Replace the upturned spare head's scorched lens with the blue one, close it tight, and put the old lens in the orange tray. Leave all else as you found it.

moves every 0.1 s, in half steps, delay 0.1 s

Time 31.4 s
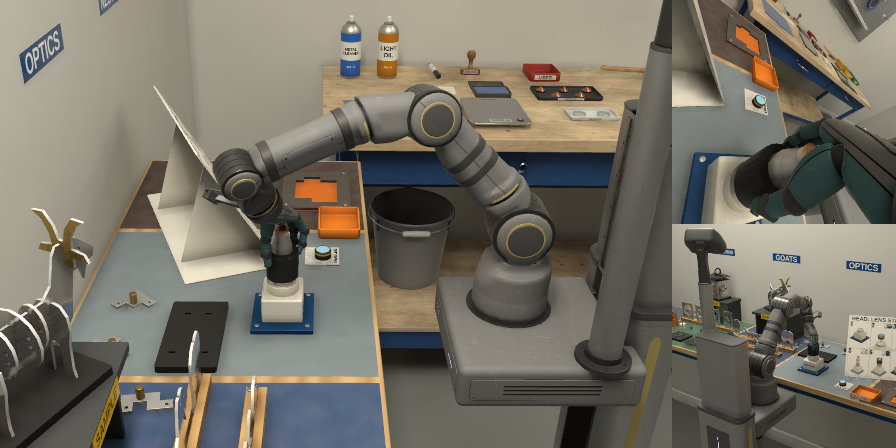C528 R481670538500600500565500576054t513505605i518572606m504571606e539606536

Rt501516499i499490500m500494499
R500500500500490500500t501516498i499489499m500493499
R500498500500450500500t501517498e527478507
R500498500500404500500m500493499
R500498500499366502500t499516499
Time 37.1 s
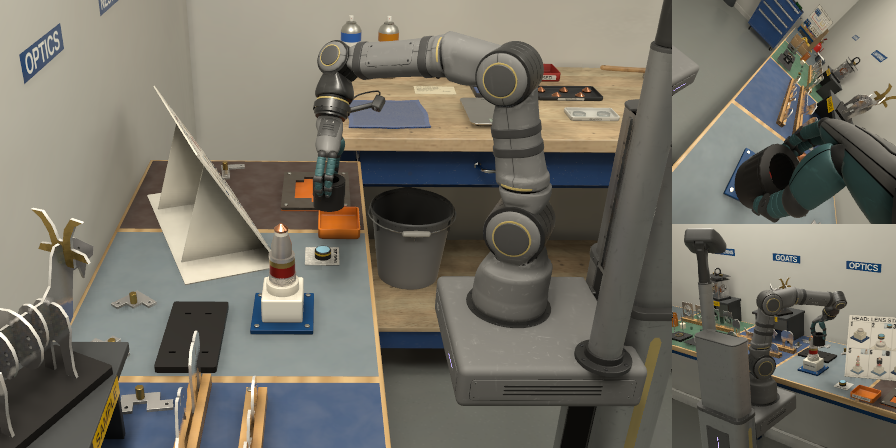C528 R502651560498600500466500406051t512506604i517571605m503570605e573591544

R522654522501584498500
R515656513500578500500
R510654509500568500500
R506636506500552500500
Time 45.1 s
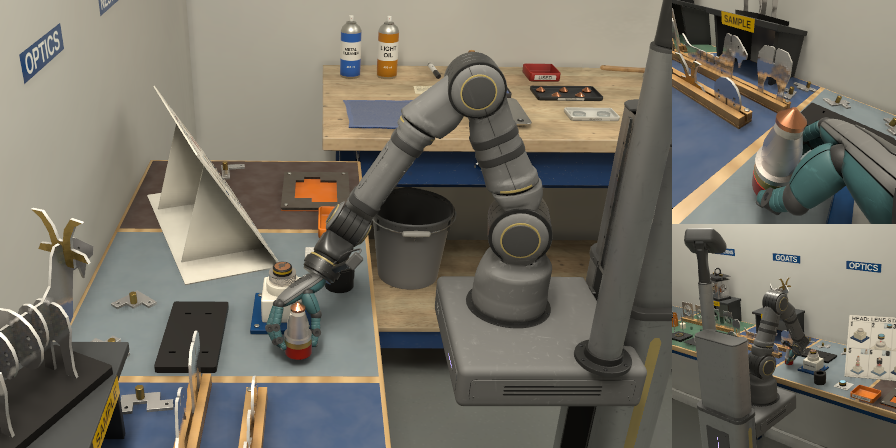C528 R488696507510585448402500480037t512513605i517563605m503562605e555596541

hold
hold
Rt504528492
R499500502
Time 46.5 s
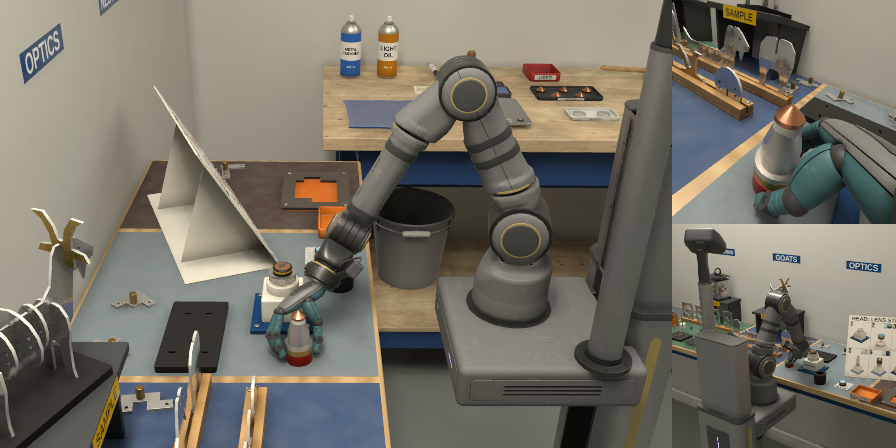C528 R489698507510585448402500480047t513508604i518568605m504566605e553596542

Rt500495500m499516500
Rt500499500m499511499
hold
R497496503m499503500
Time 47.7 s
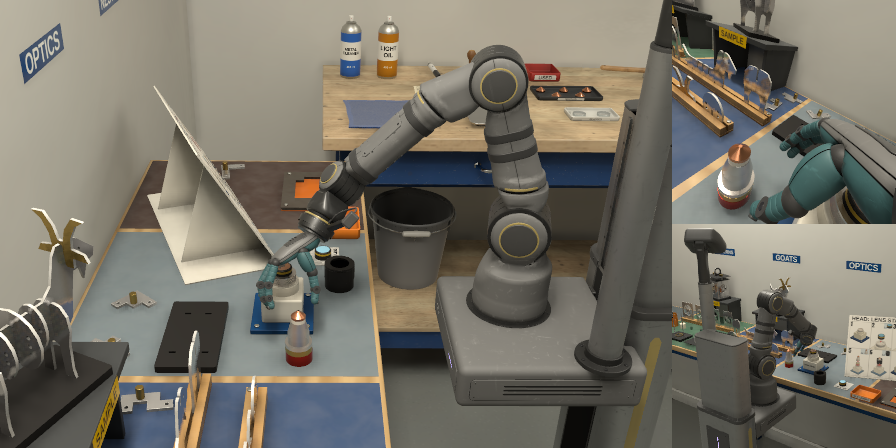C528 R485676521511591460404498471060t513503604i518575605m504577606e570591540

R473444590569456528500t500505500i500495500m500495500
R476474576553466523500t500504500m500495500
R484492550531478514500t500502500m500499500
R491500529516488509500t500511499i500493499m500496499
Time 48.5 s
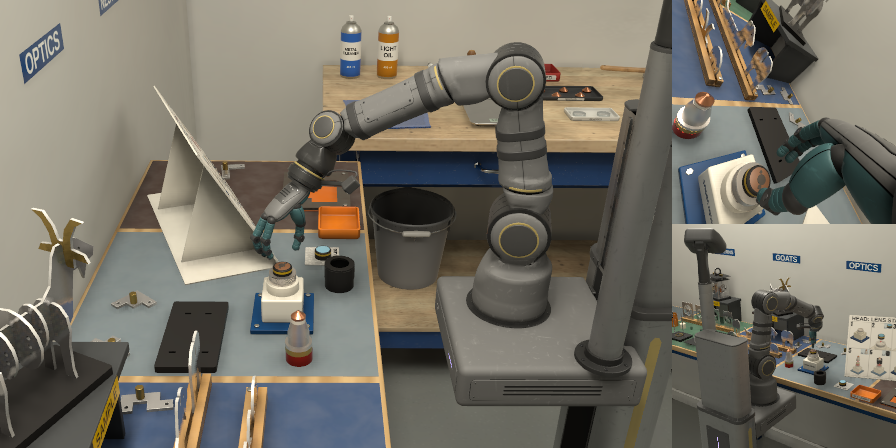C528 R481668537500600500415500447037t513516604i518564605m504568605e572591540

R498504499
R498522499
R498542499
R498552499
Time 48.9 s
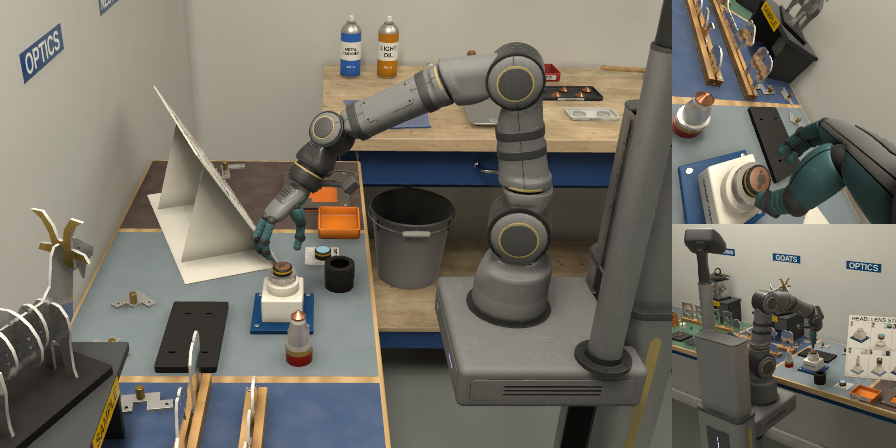C528 R481668537500600500415500447045t513511604i518568605m504568605e572591540

R500548500t500503500i500497500m500497500
R500534500t500509500i500491500m500492500
Rt500512500i500488500m500488500
Rt500503500i500498500m500499500
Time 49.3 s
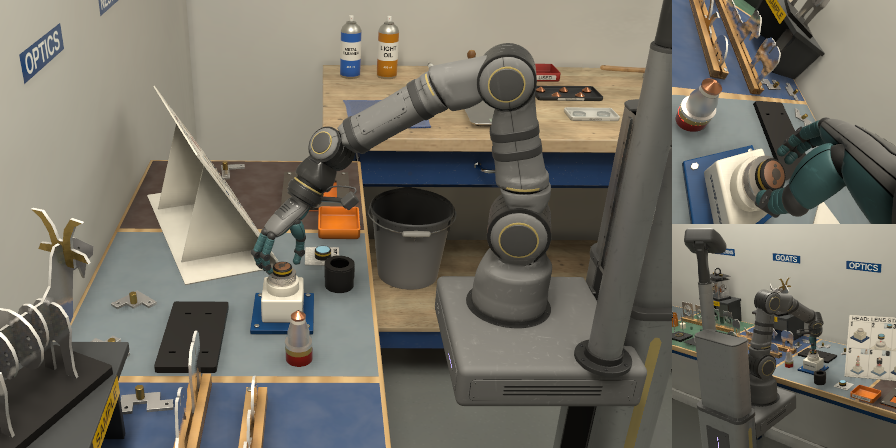C528 R481676537500600500415500447036t513515604i518563605m504563605e568591541

Rt500507499i500496500m500499500
Rt501512498i500493499m500498499
Rt501515497i500491498m500495499
Rt501512497
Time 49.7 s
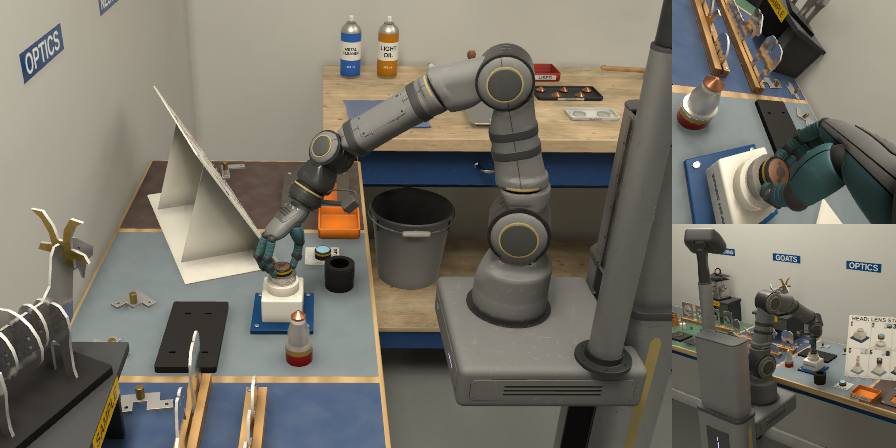C528 R481676537500600500415500447026t513520604i518559605m504560605e568591541

Rt501509498i499494499
hold
hold
hold
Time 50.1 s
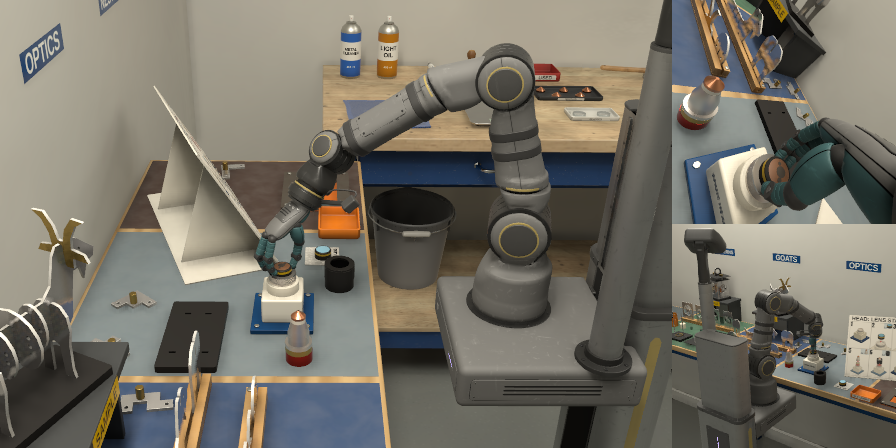C528 R481676537500600500415500447026t513521604i518559605m503559605e568591541

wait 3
R497486501
R498472506
R502456526500504500500
R506452552500510500500
R514464595500516500500
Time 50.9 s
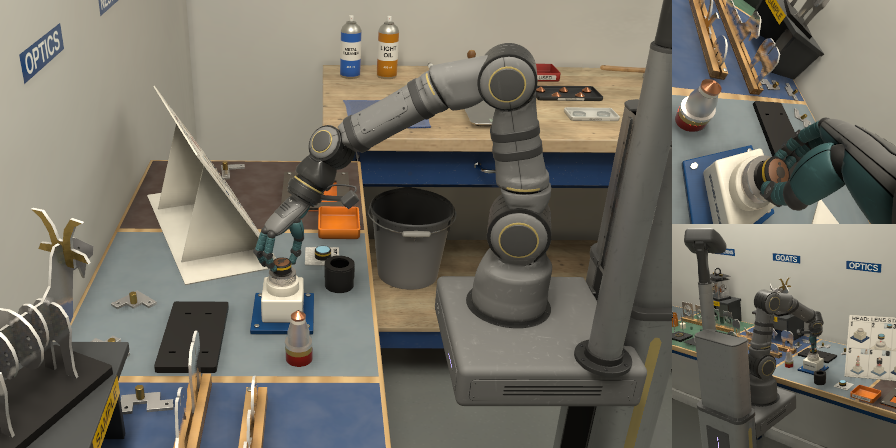C528 R481673538500600500415500447026t513521604i517559605m503559605e570591541

R521488626500522500500
R523528639500526500500
R522566635500530500500t500510497i500493498
R518602607500530500500t500512497i500491498m500496499
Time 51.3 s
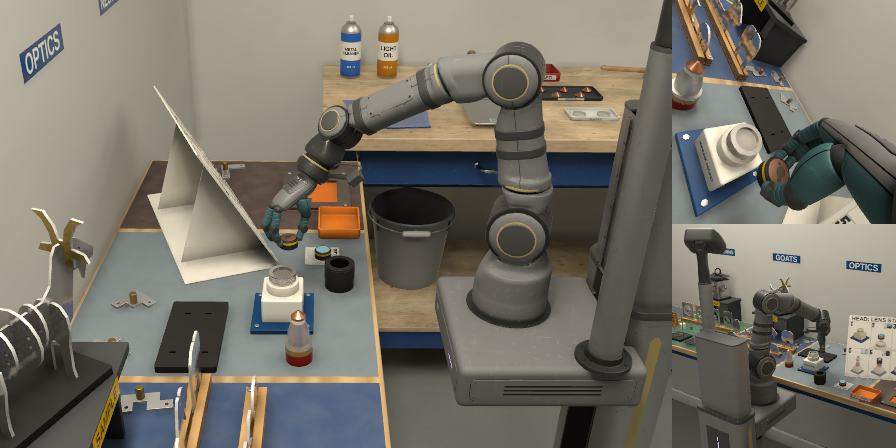C528 R484671556499600500410499457026t513521604i517559605m503559605e571591543

R513624578500526500500
R508624547501520498500t501513497i500491498
R505608525503514499500t501514497i499490498m500495499
R503582511
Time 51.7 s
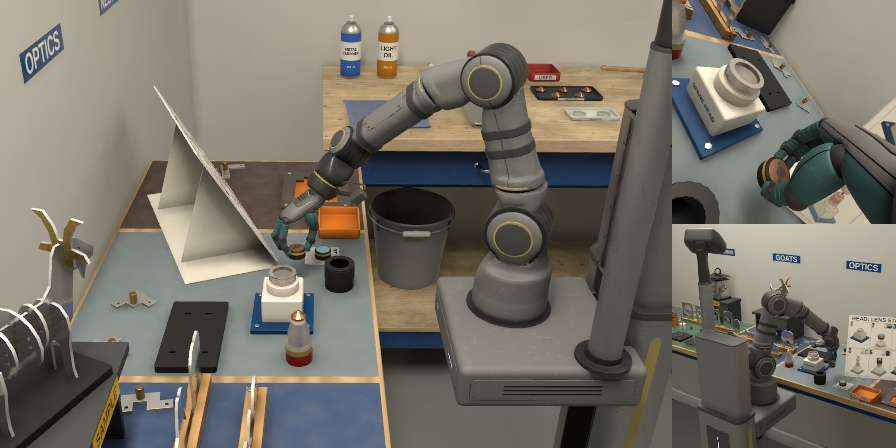C528 R486686567499600499405499469025t512521604i518559605m503559605e564593547

R503558503
R502534501500502500500
R500518500
hold
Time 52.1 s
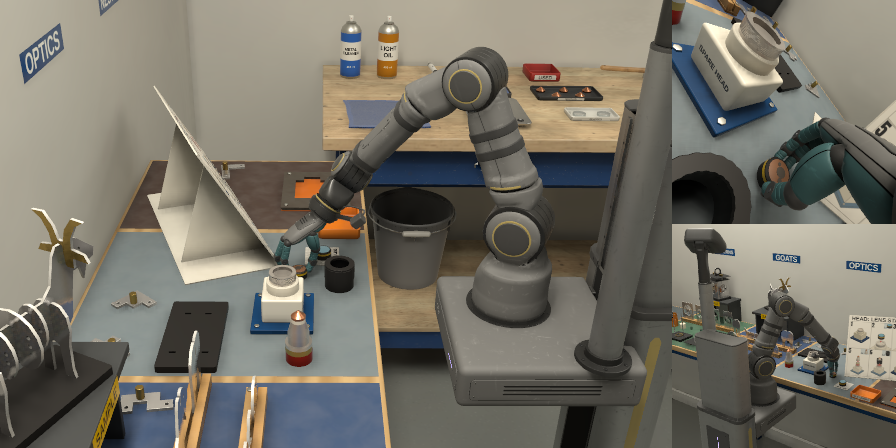C528 R486698569500600500404500472025t512521604i517559605m503559605e558596551

hold
hold
hold
R498500499
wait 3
Rt501509498i500494498m500498499
Rt500502500i500499500m500499500
Rt500499500i500501500m500501500
Rt500499500i500502500m500502500
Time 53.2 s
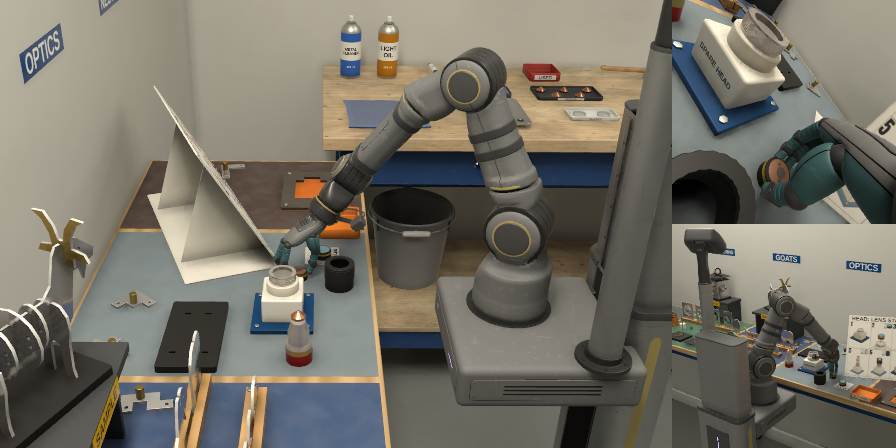C528 R486698569500600500404500472028t512519605i517560606m503559605e558596551

R499500502t500498500i500502500m500503500
Rt500498500i500503500m500503500
Rt500493500i500507500m500507500
Rt501492500i500508500m500507500
Ri500506500
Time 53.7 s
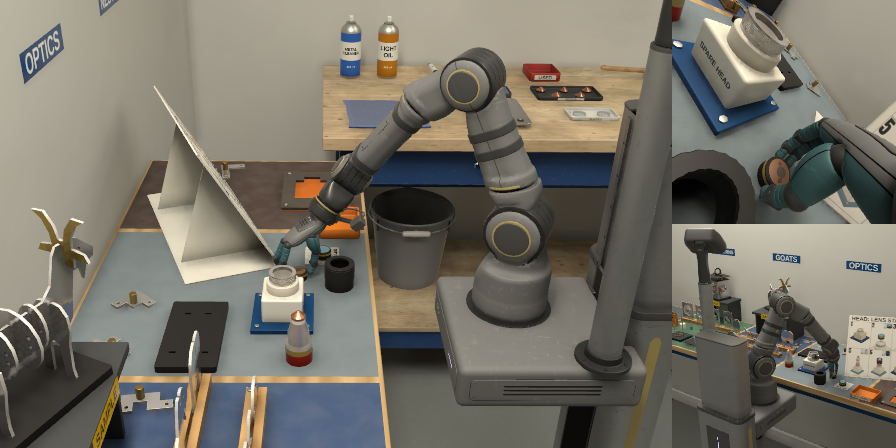C528 R486698569500600500404500472034t512516605i518563605m503563605e558596551

hold
hold
hold
R500492500
R500470500500502500500
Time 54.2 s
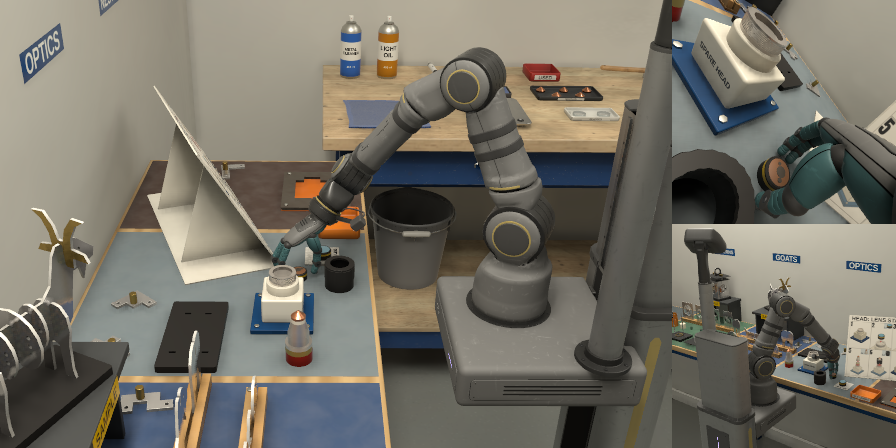C528 R486698569500600500404500472046t513510605i518569605m503568605e558596551

R505448510500506500500
R516430530500514500500
R531430560500522500500
R548446593500532500500
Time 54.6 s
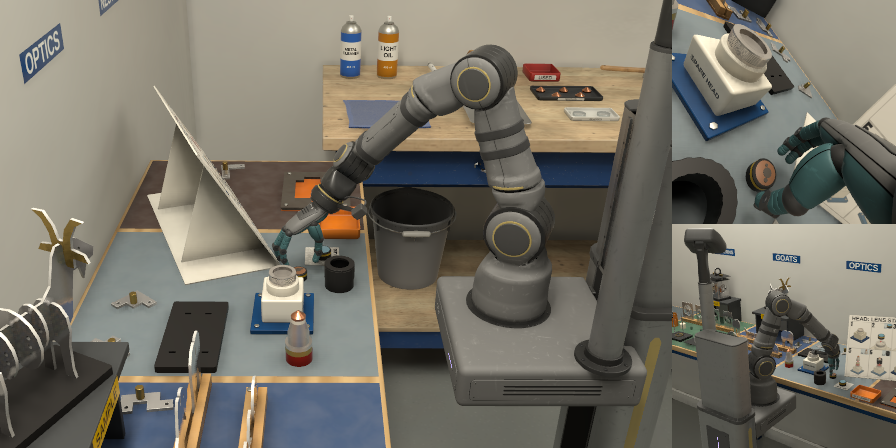C528 R487691571499600500403499476046t513510605i518569605m503568605e562594549

R556472608501534498500
R549502596501530498500
R536520570501520498500
hold
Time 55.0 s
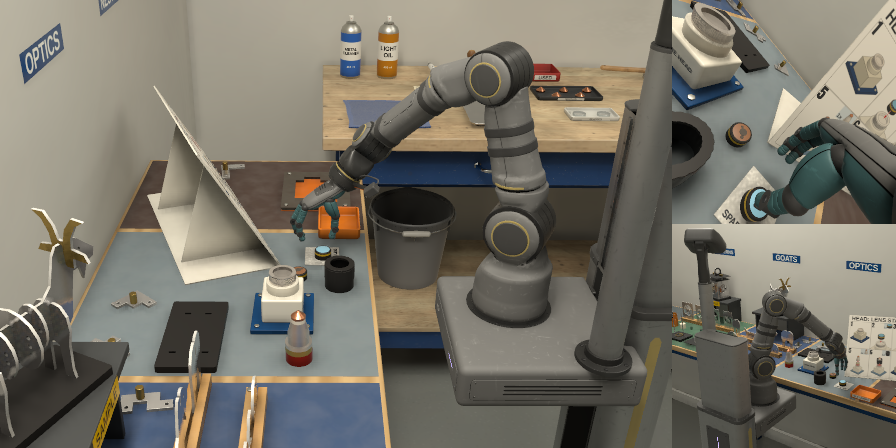C528 R495686585500600500400500492046t513510605i518569605m503568605e567592548

R508514519500506500500
hold
R501502503
hold
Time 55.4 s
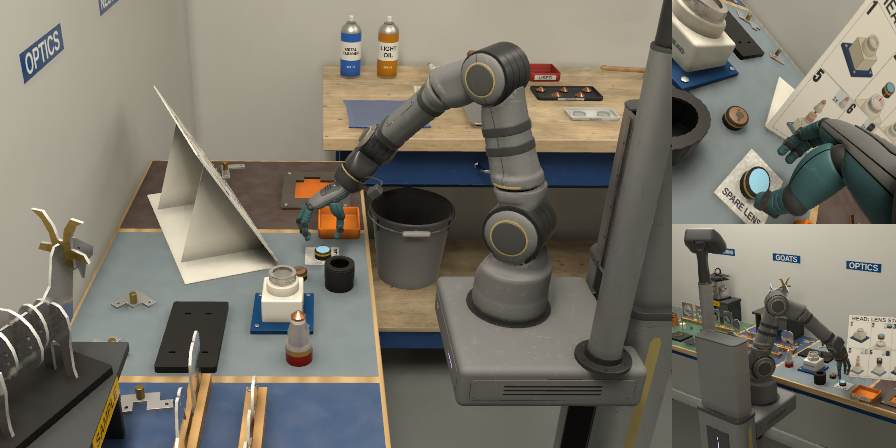C528 R497688589500600500400500495046t513510605i518569605m503568605e566593550

hold
R500520500
R502540501
R502552501
R500550500t500504500i500497500m501497500
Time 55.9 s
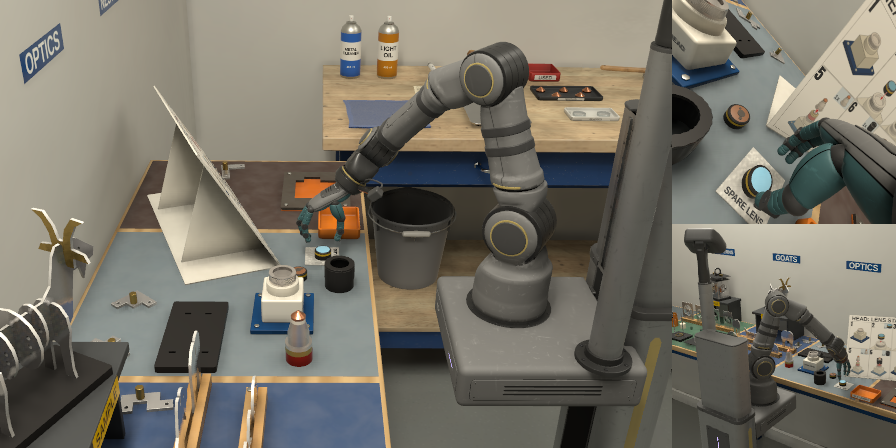C528 R497692589500600500400500496046t513510605i518569605m503568605e564594551

R500534500t500509500i500492500m501492500
Rt500513500i500488500m500488500
R500508500t500502500i500499500m500499500
Rt500506499i500496499m500498499
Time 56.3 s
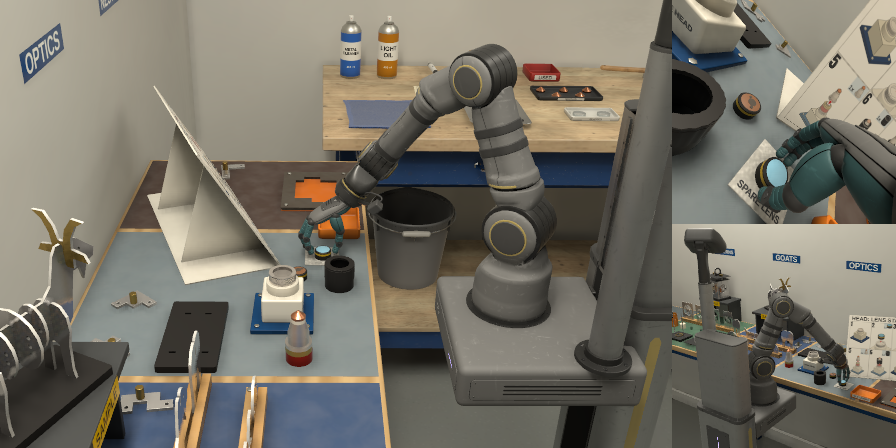C528 R498697589500600500400500496029t513519605i518560606m503560605e562595553

Rt501511497i500493498m500497499
Rt501516496i500489498m500494499
Rt501511497i500492498
Rt500508498i500494499m500497499
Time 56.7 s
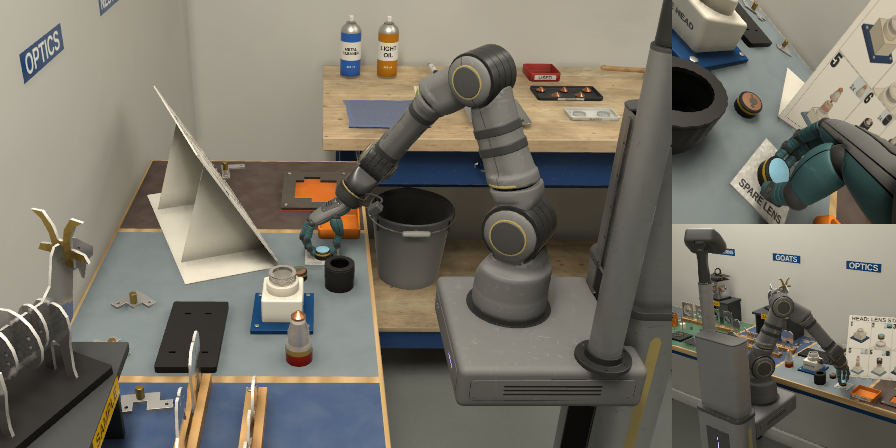C528 R498697589500600500400500496026t513521604i518560605m503560605e562595553

hold
hold
R500486500i499494499
R498468499500498500500
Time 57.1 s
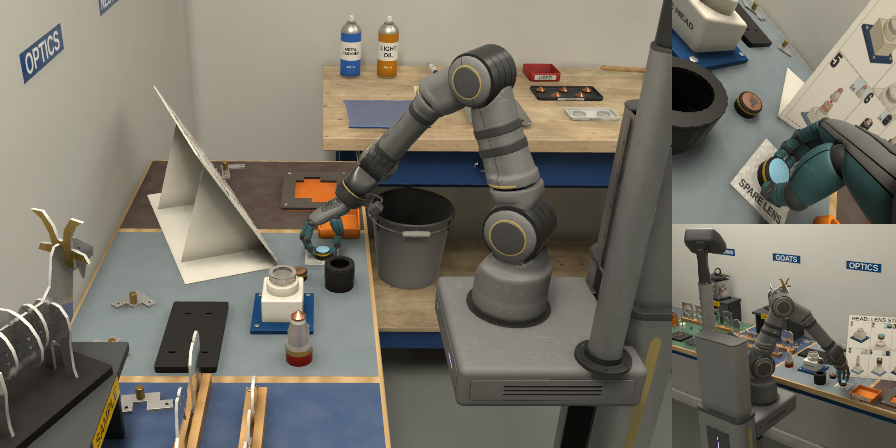C528 R498697589500600500400500496026t513521604i518559605m503560605e562595553

R497438495500492500500
R495410488500486500500
R491386470500480500500
R484376446501474498500
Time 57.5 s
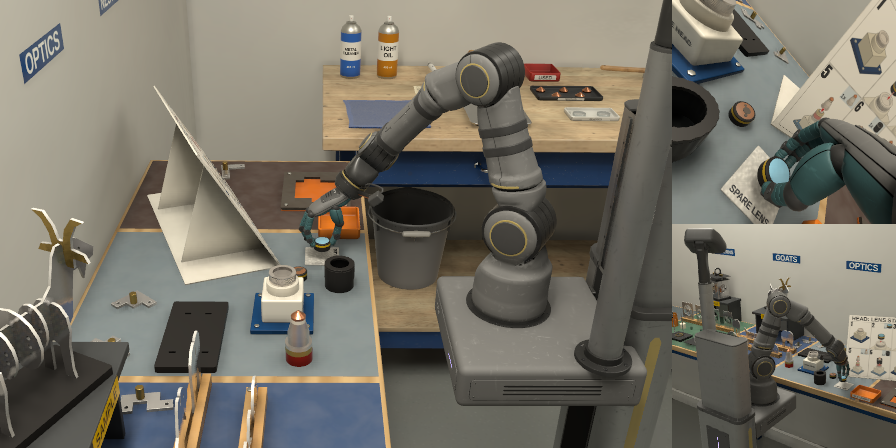C528 R497688588499600500400499491026t513521604i518559605m503560605e568592549

R474382416501468498500
R466400390501466498500t501510498i500493498
R460428370500462500500t502512497i500492498m500496499
R456452356498462499500t502513497i500491498
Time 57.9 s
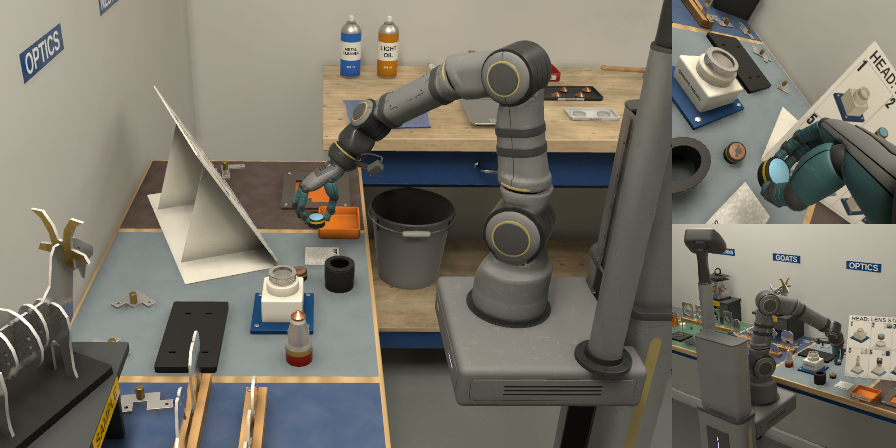C528 R493671575500600501403500476026t513521604i518559605m503559605e576590543

R454474349498462499500
R452490346498464499500t501511497i499492498
R455508351500468500500t501509498i499494498m501497499
R459522365500472500500t501510498
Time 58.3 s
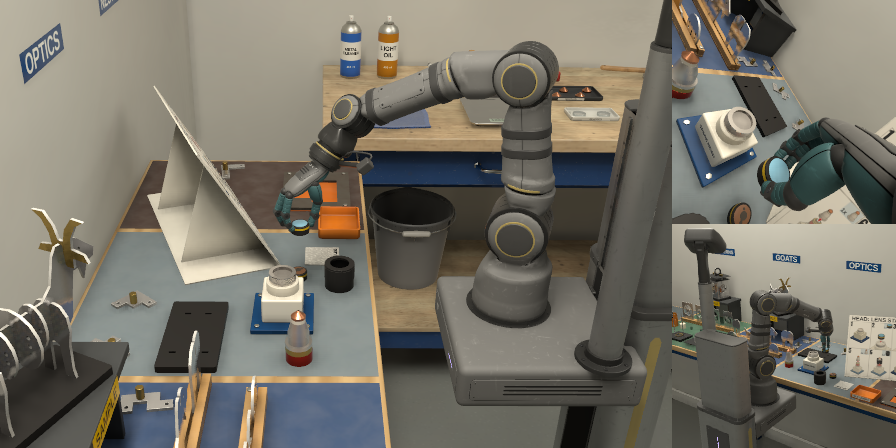C528 R486667553500600500410500457026t513521604i518559605m503559605e575590541

R469536400500478500500i500493499
R480544437
R491538470
Rt501509498
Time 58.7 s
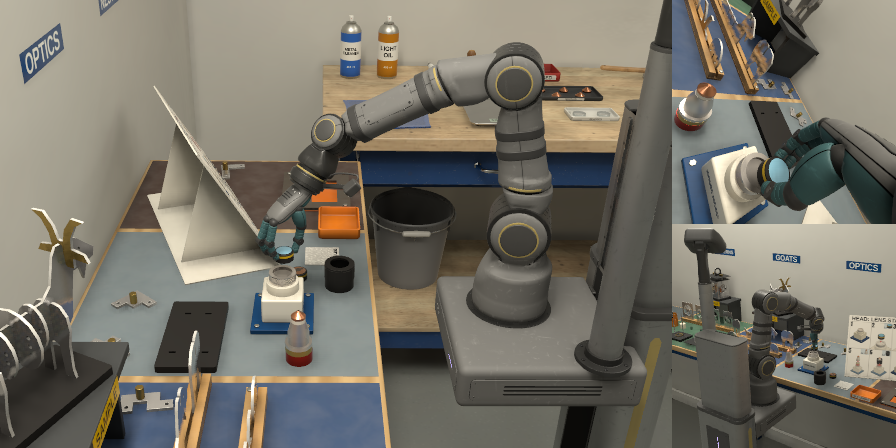C528 R481671539501600501415501448026t513521604i518559605m504559605e571591541

hold
hold
hold
hold
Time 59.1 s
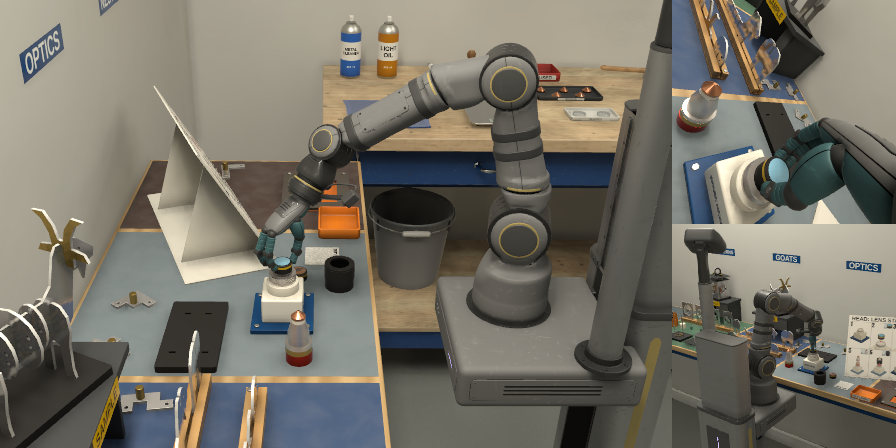C528 R481674537500600500415501447026t513521604i518559605m504559605e570591541

R499500502497500501500
R499502504
R499506504496500501500
R499510504
R499512502
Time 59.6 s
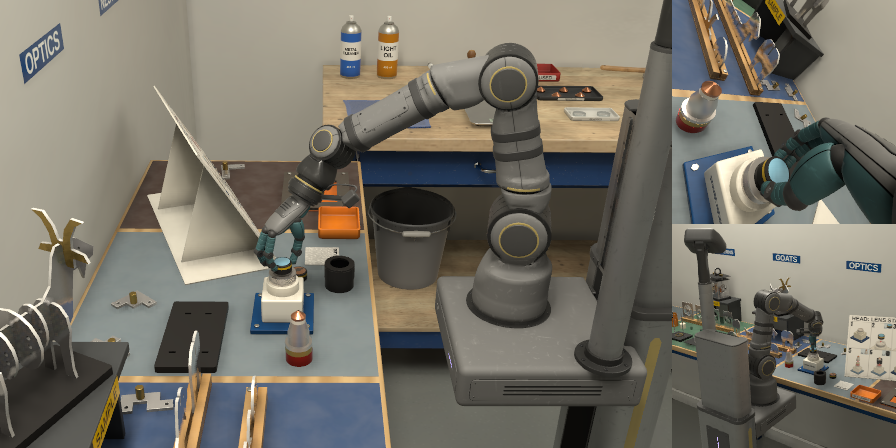C528 R481674537500600499415499447026t513521604i518559605m504559605e569591541

R499514502
R500512500
hold
hold
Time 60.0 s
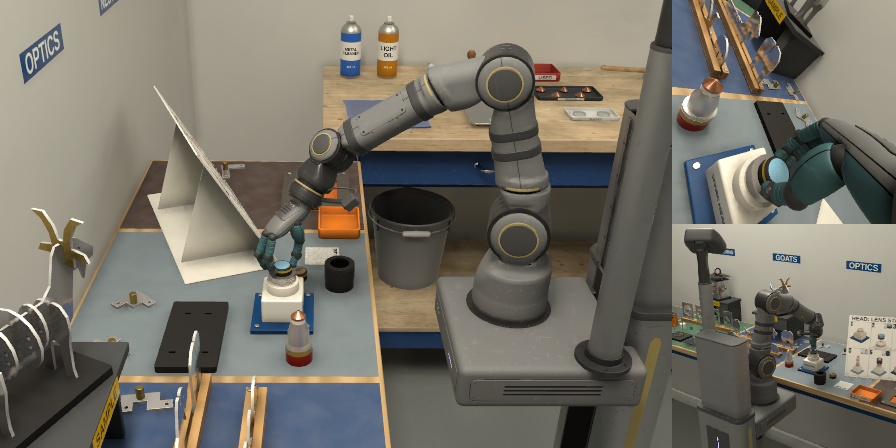C528 R481676537500600498415499447026t513521604i518559605m504559605e568591541

hold
Rt501507499i499495499
Rt500502500i500498500m500499500
Rt500499500i500501500m500501500
Rt500499500i500501500m500502500
Rt500498500i500502500m500502500
Rt500498500i500503500m500503500
Rt500494500i500506500m500506500
Rt500492500i500508500m500506500
